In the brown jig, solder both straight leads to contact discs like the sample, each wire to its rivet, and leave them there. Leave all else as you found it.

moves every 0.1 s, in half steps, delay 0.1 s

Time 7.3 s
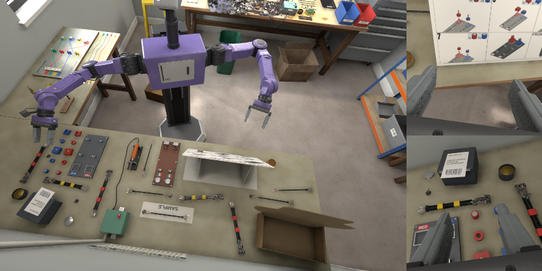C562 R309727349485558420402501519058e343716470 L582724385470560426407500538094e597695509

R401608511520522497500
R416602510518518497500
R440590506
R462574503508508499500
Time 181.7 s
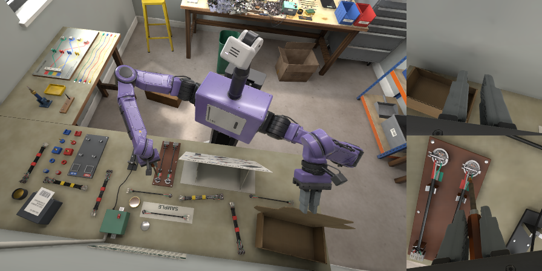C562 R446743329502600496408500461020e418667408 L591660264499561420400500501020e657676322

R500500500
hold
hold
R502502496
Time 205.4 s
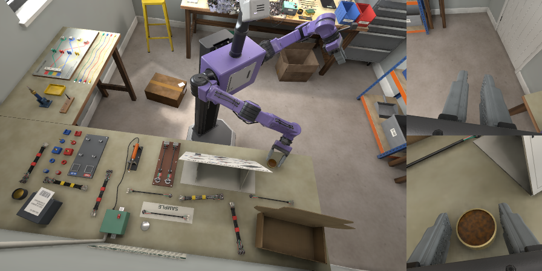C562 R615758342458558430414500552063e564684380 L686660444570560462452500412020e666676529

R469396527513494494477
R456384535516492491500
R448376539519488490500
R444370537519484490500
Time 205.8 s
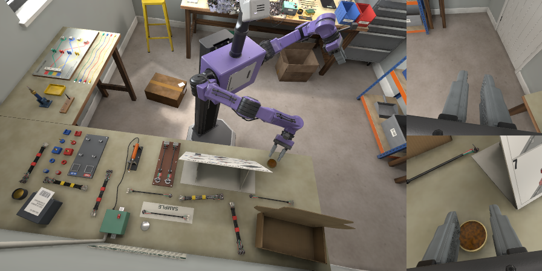C562 R610743345462563432413500549040e555668374 L686660444570561462452500412020e666676529

R444366531520480490500
R443364522520474492500
R446364508519468494500
R446364496517462495500
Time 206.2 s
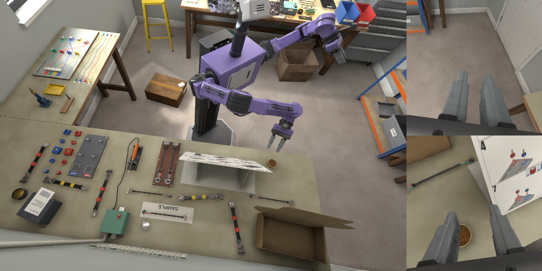C562 R602723350473571435408501539040e538652369 L686660444570560462452500412020e666676529

R447368481514456497500
R447374470511452498500
R445382459507450498500
R441390451502450501500
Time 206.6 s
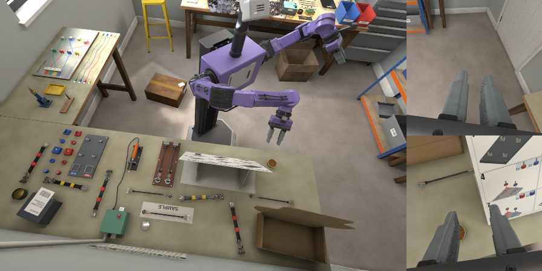C562 R594704347489577437402500517040e517644367 L686660444570560462452500412020e666676529

R435398445496450501500
R423406441489454500500
R409418440481460500500
R394432445473468497500
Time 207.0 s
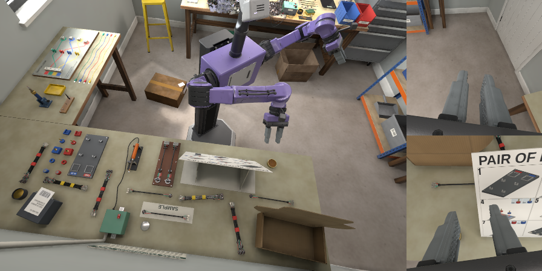C562 R585689339506576435400500492040e495644367 L686660444570561462452500412020e666676529

R391448455470480496500
R395464467468490495500
R418478479473496497500
R448488490
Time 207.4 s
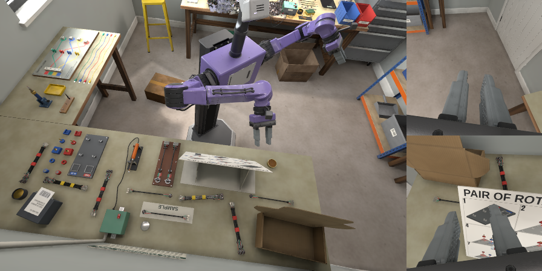C562 R569680332516565425402501480040e475650369 L686660444570560462452500412020e666676529

hold
hold
hold
hold
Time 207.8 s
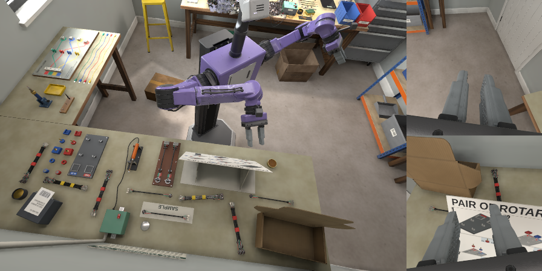C562 R564679332516561422402500480040e472652370 L686660444570560462452500412020e666676529

hold
hold
B499500499
B494500493
B485500481
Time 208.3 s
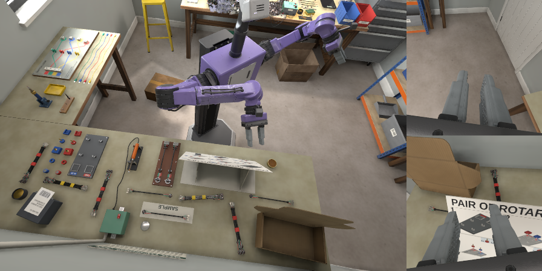C562 R564680332516561422402500480040e472652370 L686660444570560462452500412020e666676530

L497498501 B473501463
R491496507 B462502442
R487496506499500497500 L491494503 B453504426
B445505417
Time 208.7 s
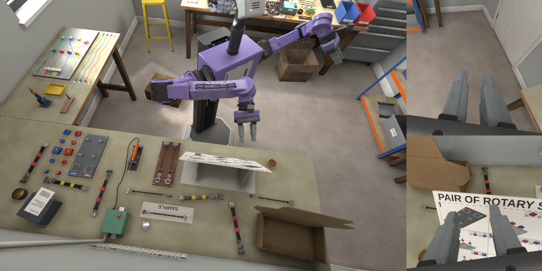C562 R547680339509561421401499488040e454652389 L678660442567561457446500416020e664676528

L496498499 B440507411
B436507408
B434508408
B434508413
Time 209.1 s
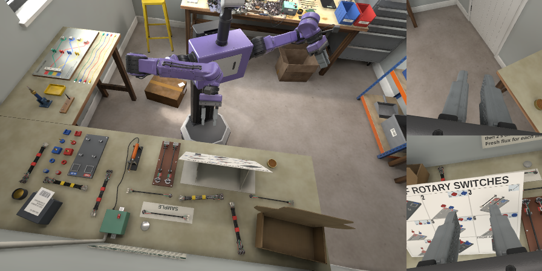C562 R504680362492561421401500510040e424652433 L654660432555561443428500431020e661676519

B438507418
B444507428
B451506439
L505504495 B459505452
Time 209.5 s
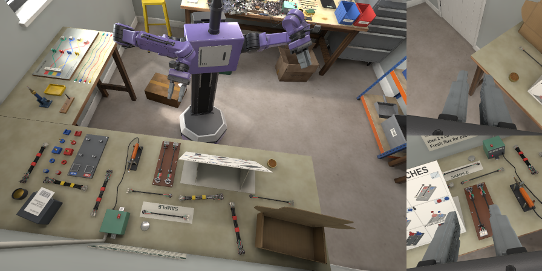C562 R467679395474560424405501532040e406652479 L629659430541560432414500448020e656676512

B470504469
R505500495 L504502499 B481503483
B493503495
R506504490 L505504495 B504503499
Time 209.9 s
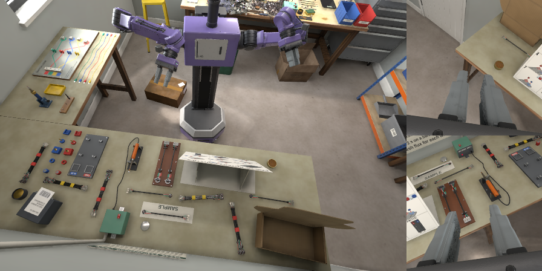C562 R455679412468560427409501540040e403652496 L620659432535560428410500456020e654676513

B515503497
B524502490
B533502483
B541501479
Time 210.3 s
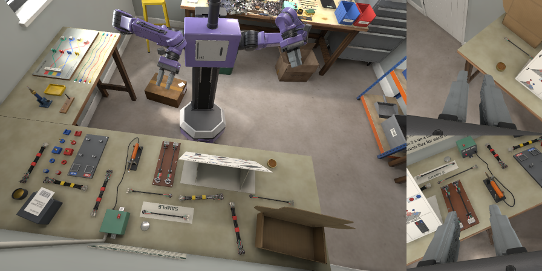C562 R459679404469560426408500539040e404652486 L623660427536560429411500455020e655676507

B548501478
R499502496 B555500476
B562499476
R499500498 B567498475
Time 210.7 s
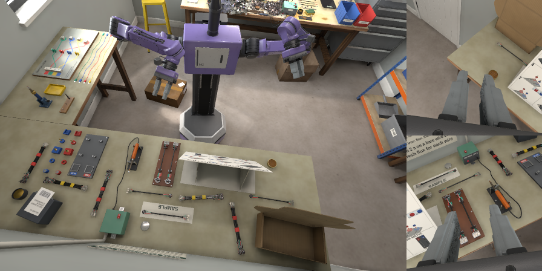C562 R455679386467560427409500542040e403652468 L620660405534560428410500457020e654676482

B571498476
B575498478
B578497479
B578497479
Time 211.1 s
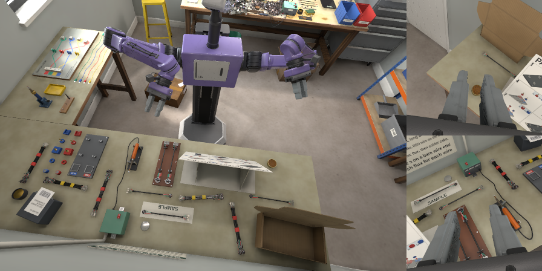C562 R449679361464560429411500546040e400652445 L614660372531560427408500461020e652676446

B577497480
R500500500 B576497484
B574497485
B571497487
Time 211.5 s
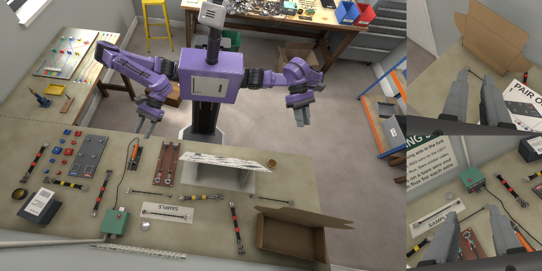C562 R441680334460560431413500550040e397652421 L607660337527561425406500466020e648676410

B566497489
B560498491
B553498494
B546498495
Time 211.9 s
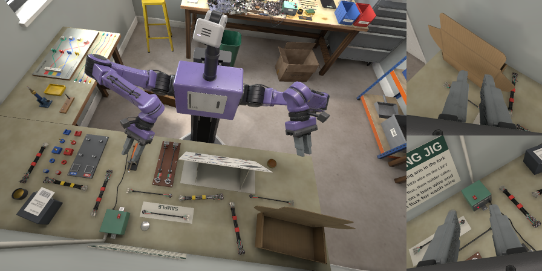C562 R434680311458561433415500553040e393652400 L600660308525561424405500469020e644676381

B539498495
B530498498
B521498500
B511499501
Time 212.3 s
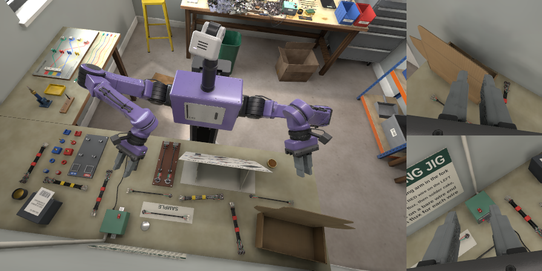C562 R430680298457561433416500555040e391652390 L595660292523561424404500471020e642676367

hold
hold
hold
hold
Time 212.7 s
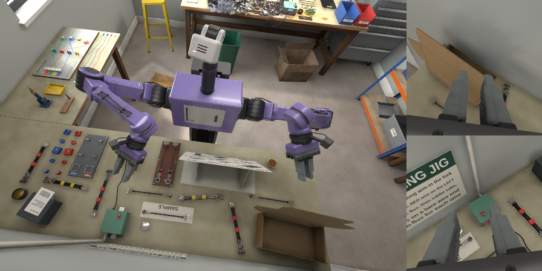C562 R431679296457560433416500554040e391652388 L596660292524560424404500470020e642676367

hold
hold
hold
hold
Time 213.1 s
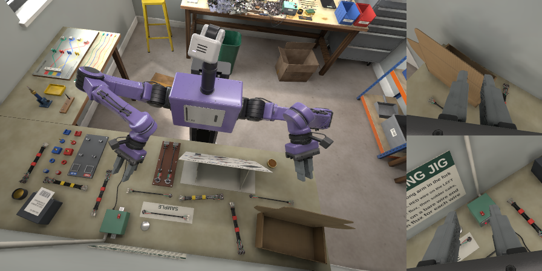C562 R430680296457560433416500555040e391652388 L596660291523561424404500471020e642676366

hold
hold
hold
R504522485502494499500 B500500500
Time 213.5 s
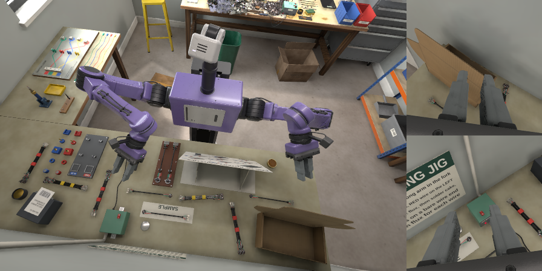C562 R430680297457560433416500555040e391652389 L596660291523560424404500471020e642676366

R508544470504490498532
R514576449507482497500
R516596435509478496500
R519612427508474494500
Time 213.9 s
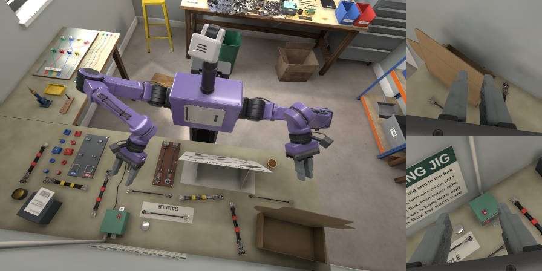C562 R431686292461562432413500550072e391654385 L596660291523560424404500471020e642676366

R519620427508472494500
R520624429508472494500
R519628432509474496500
R517630433509474496500
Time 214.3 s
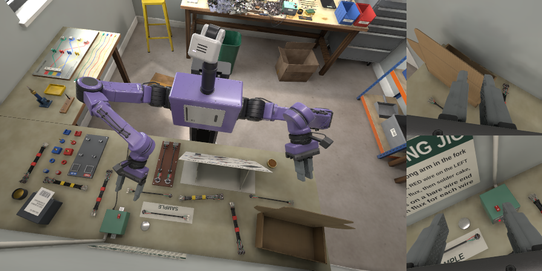C562 R434703281472566431407500538072e390660377 L596660291523560424404500471020e642676366

R518632434509476496500
R519632436510476498500
R518632439510476498500
R517630441508478498500
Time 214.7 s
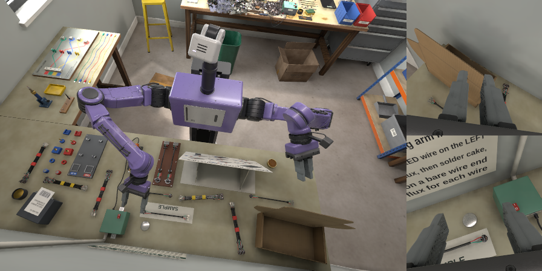C562 R437723271481570432404500527072e392666368 L596660291523560424404500471020e642676366

R515628447507478497500
R513622452505482497500
R511614462505484497500
R507596472
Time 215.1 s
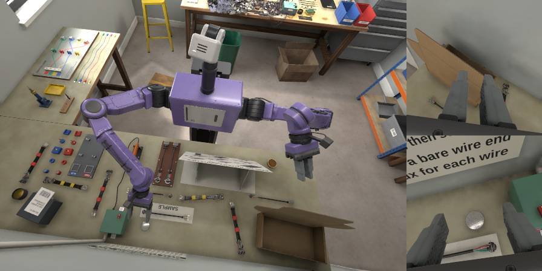C562 R439742263489573433401500516072e395673360 L596660291523560424404500471020e642676366

R504578485
R501550493500496500500
hold
hold
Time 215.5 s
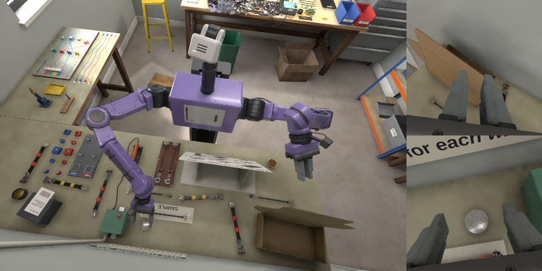C562 R440753260492574434401500513072e397678356 L596660291523560424404500471020e642676366

hold
R500500500
hold
R501502497
R500516491
R500532485500500500485
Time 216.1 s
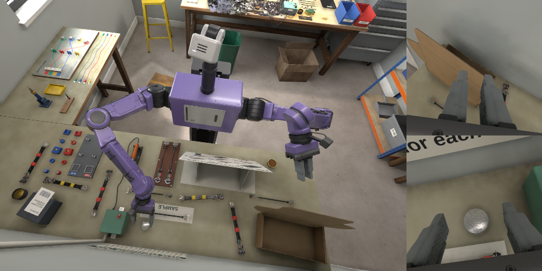C562 R440754260492574433401500512072e397678356 L596660291523560424404500471020e642676366

R500548480
R501556478
R499552483
R499544489
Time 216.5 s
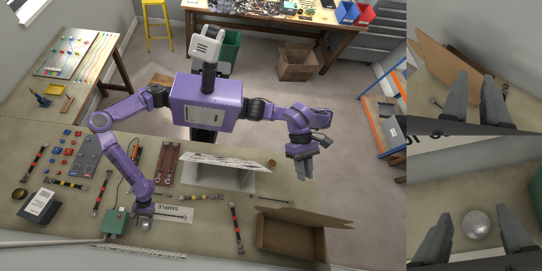C562 R440761257492574434401500512057e399682353 L596660291523560424404500471020e642676366

hold
R500514500
hold
hold
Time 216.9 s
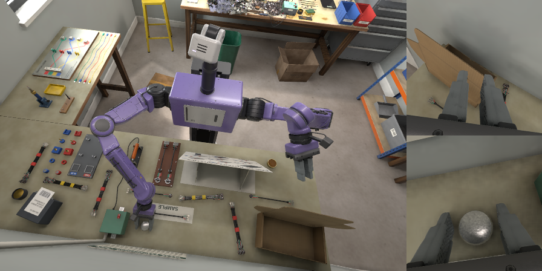C562 R440765257492574434401500512057e400684352 L596660291523560424404500471020e642676366

hold
R500500500500500500495
hold
hold
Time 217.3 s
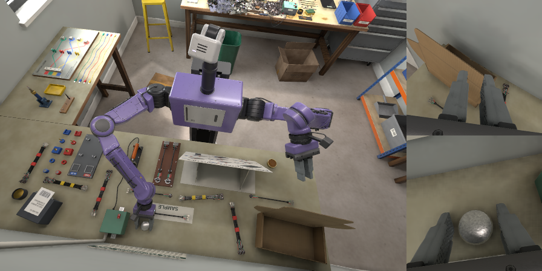C562 R440765257492574433401500512052e400684352 L596660291523560424404500471020e642676366

R500500500500500500495
hold
R500500500500500500495
hold
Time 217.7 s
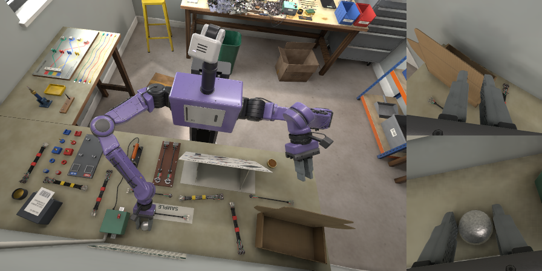C562 R440765257492574433401500512045e400684352 L596660291523560424404500471020e642676366

R500500500500500500495
R500498500
R500486500
R500472500
R498452501
R492436506
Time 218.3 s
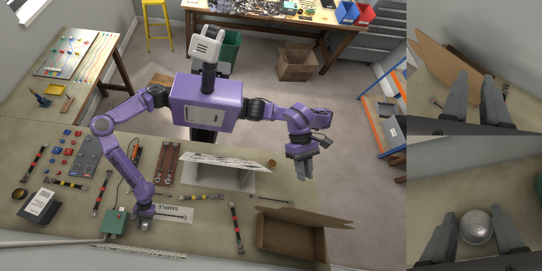C562 R440763256492574434401500512045e399682352 L596660291523561424404500471020e642676366

R478422515500504500500
R461412525500506500500
R442406536500508500500
R424400546500510500500
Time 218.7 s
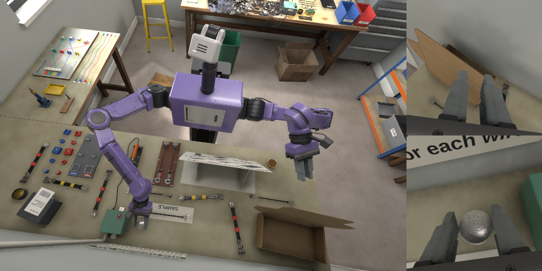C562 R435750259490574434401500514045e395676358 L596660291523561424404500471020e642676366

R411400550500512500500
R401400552500514500500
R391408550502514499500
R385416547502514499500
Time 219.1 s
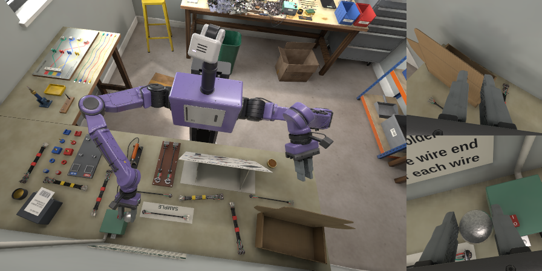C562 R422736267486574434402500521045e388672372 L596660291523560424404500471020e642676366

R375430540500514500500
R367444533500516500500
R359464523500516500500
R354484513500518500500
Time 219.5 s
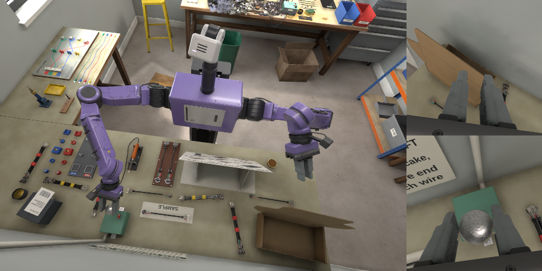C562 R403726272482574435404501528045e382674385 L596660291523560424404500471020e642676366

R353506502501516502500
R355524492501516502500
R358540484501514502500
R362552478500514500500
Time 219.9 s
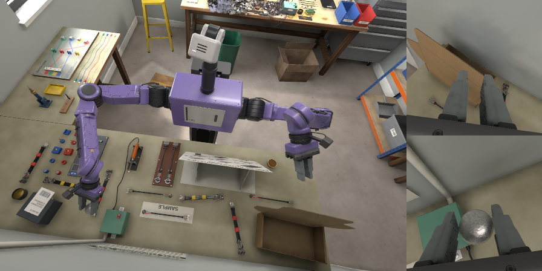C562 R381728272477575438406500535045e381677388 L596660291523560424404500471020e642676366

R367562474498514501500
R371570469498514501500
R377574467498512501500
R385574465498512501500
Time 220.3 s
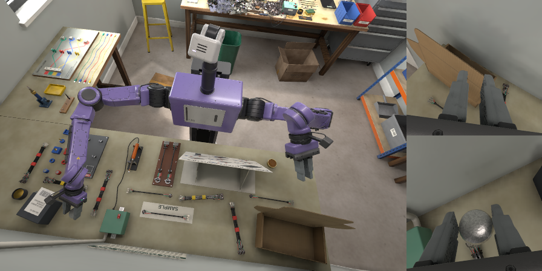C562 R361738267472575439409500542045e382679382 L596660291523560424404500471020e642676366

R400576469498510501500
R418574474498508501500
R442570480
R464560488
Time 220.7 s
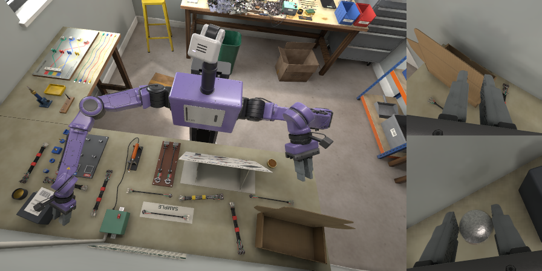C562 R347749263470574440411500546045e385683373 L595660291523560424404500471020e642676366

R483542492
R495524498501502502500
hold
hold
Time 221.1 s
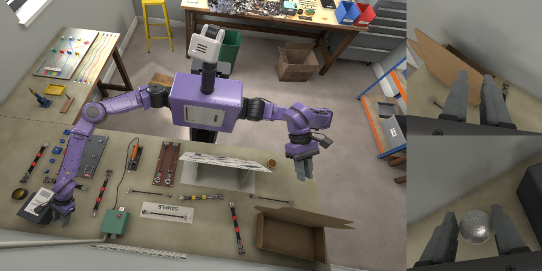C562 R345755262469574441411500546045e386686370 L595660291523560424404500471020e642676366

R503500501500500500500
hold
R500502500
R500512500
R500524500
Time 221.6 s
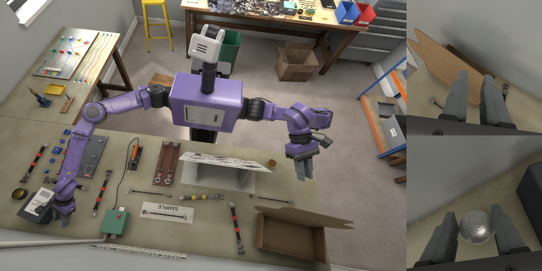C562 R345755262469574441411500546045e386686370 L596660291523560424404500471020e642676366

R500536500
R500542500
R500542500
R500538500
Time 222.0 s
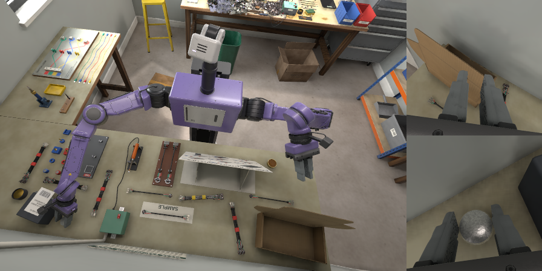C562 R345760262469574441411500546045e387688369 L596660291523560424404500471020e642676366

R501530502
R500522500
hold
hold
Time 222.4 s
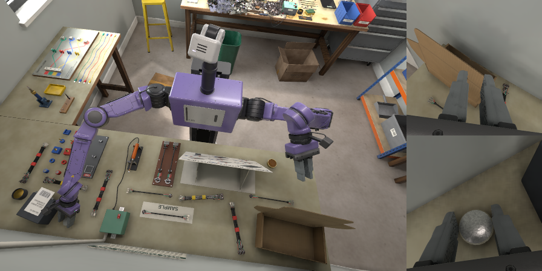C562 R345765262469574441411500546045e388690367 L596660291523560424404500471020e642676366

hold
hold
R501502502500500500510
hold
hold
